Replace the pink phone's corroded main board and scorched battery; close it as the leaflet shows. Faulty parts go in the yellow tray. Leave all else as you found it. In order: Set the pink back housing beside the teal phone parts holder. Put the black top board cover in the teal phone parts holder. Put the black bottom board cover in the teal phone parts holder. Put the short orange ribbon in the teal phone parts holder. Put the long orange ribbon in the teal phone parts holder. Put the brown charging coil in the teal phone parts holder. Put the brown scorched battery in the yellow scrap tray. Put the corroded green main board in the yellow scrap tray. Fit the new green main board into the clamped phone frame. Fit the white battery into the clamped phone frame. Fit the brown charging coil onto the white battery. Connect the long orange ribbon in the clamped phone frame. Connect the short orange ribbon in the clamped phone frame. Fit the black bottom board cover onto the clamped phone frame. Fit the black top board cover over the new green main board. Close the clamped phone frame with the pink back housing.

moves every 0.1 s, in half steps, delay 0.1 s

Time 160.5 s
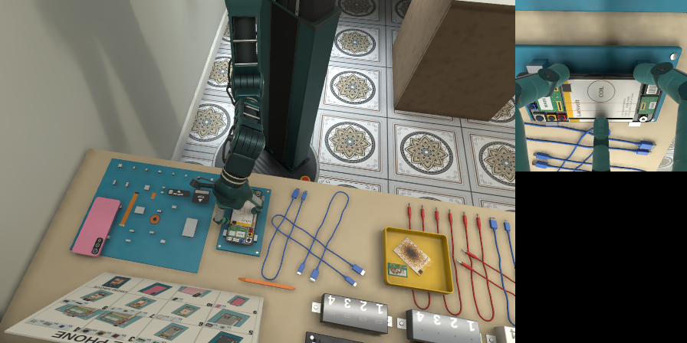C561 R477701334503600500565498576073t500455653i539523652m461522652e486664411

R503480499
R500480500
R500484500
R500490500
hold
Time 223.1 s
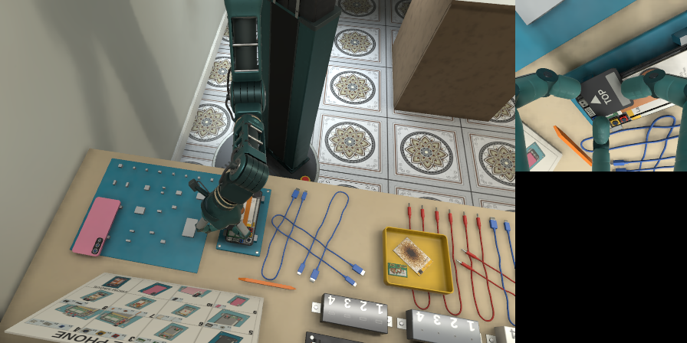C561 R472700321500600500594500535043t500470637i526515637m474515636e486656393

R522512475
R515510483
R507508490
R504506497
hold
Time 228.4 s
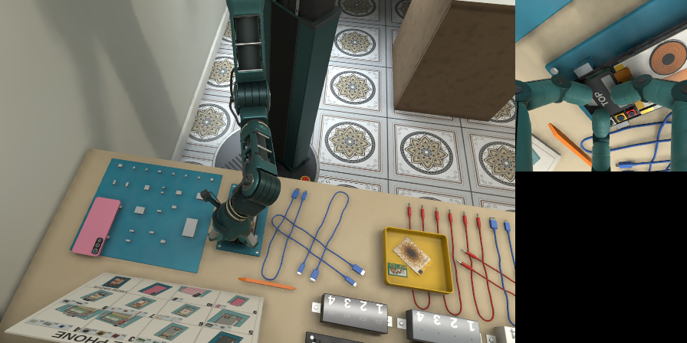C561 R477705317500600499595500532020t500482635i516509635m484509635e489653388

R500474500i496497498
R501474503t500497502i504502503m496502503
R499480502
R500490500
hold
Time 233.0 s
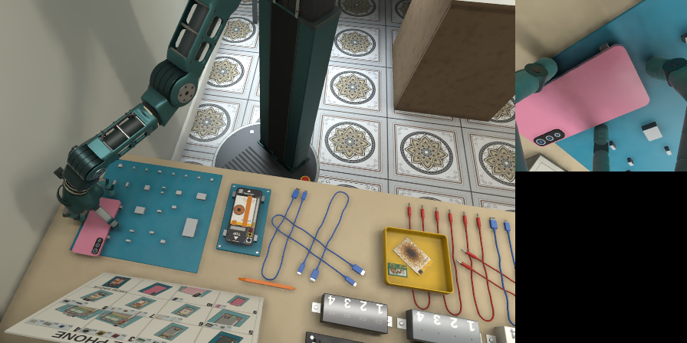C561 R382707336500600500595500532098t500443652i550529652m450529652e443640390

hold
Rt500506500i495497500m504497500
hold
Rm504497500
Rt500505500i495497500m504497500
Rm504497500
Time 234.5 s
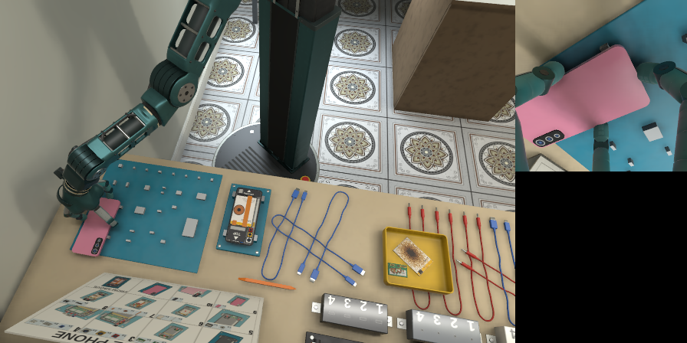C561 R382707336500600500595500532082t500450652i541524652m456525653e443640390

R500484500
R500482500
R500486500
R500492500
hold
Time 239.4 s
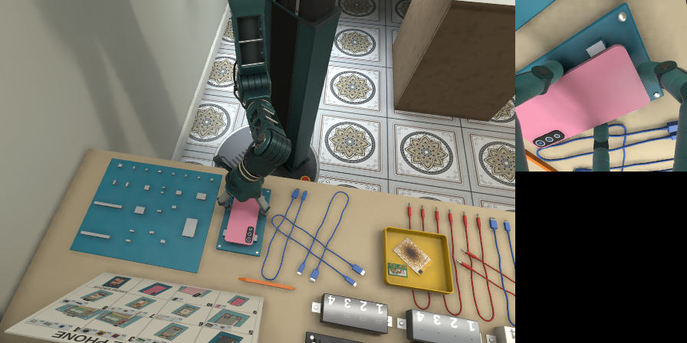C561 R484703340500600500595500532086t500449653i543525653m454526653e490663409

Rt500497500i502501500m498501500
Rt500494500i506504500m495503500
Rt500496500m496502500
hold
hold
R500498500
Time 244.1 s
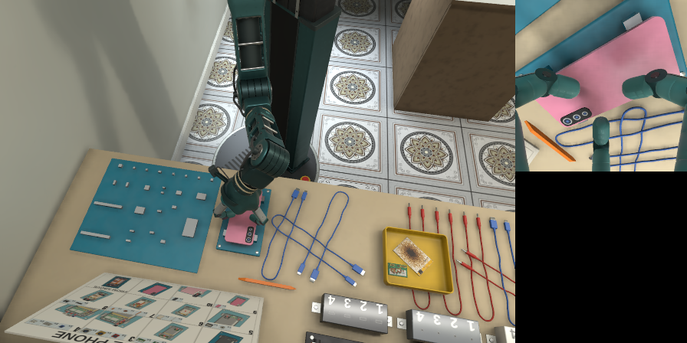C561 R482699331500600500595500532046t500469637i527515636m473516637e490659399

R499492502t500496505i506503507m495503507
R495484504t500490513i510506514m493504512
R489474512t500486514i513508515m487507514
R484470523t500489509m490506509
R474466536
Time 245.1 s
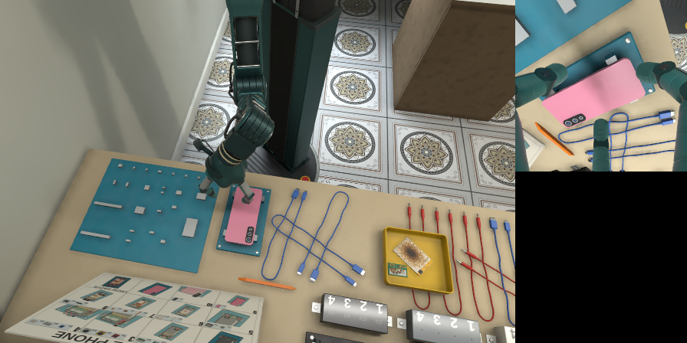C561 R473686344500600500594500533079t500453652i542524653m458524652e487662407

R479486527
R489492517
R494496508
hold
hold
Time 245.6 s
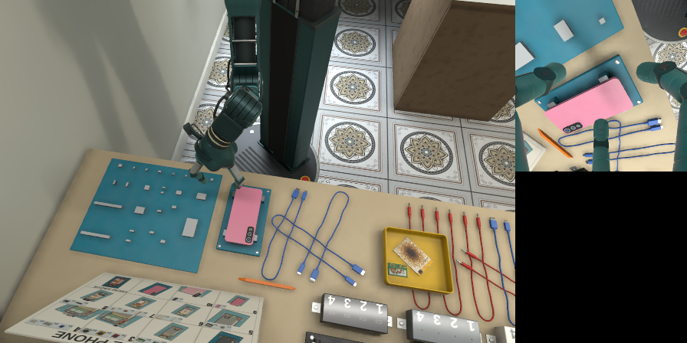C561 R468683351500600500594500533080t500452652i542524653m458524652e485664410

hold
hold
hold
hold
hold
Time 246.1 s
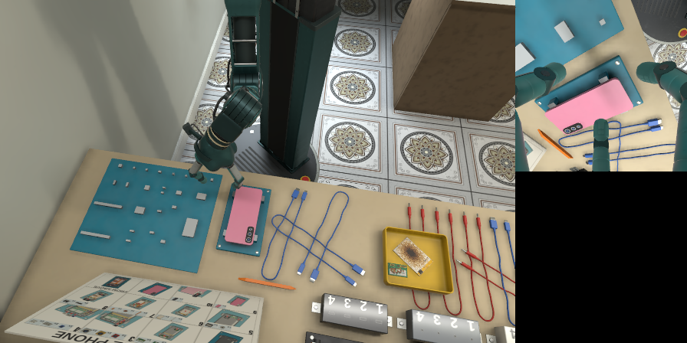C561 R468683351500600500594500533080t500452652i542524653m458524652e485664410

hold
hold
hold
hold
hold
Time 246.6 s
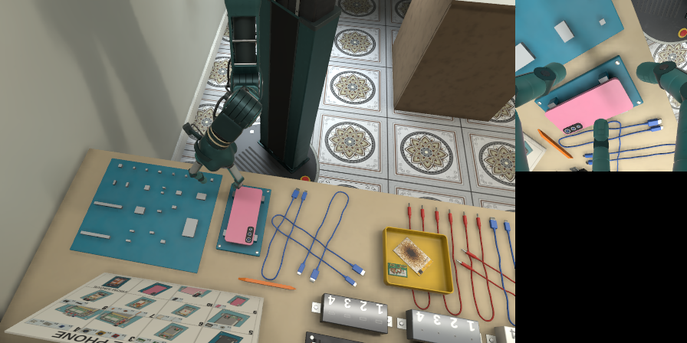C561 R468683351500600500594500533080t500452652i542524653m458524652e485664410

done
